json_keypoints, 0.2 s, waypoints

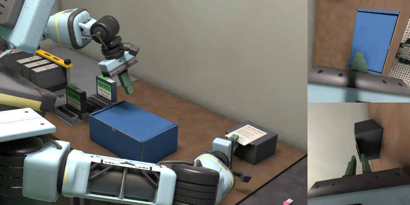R 732 -253 76, 95 33 1, 1 -2 -100, 16. L 582 65 179, 25 -23 -94, -97 -3 -25, 0. Base. Camera -198 -926 733, 60 67 -43, 75 -66 2
{"right": {"points": [618.8, -291.8, 74.9, 732.0, -252.3, 93.7, 732.5, -253.2, 57.3]}, "left": {"points": [551.9, 93.3, 291.7, 572.0, 65.0, 176.4, 591.3, 65.6, 181.3]}, "base": [0.0, 0.0, 0.000]}

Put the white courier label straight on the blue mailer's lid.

{"right": {"points": [627.7, -288.9, 75.8, 741.1, -249.6, 86.7, 741.4, -250.1, 66.3]}, "left": {"points": [550.0, 92.7, 290.8, 571.2, 64.9, 175.6, 590.7, 65.4, 180.8]}, "base": [0.1, -0.4, 0.000]}
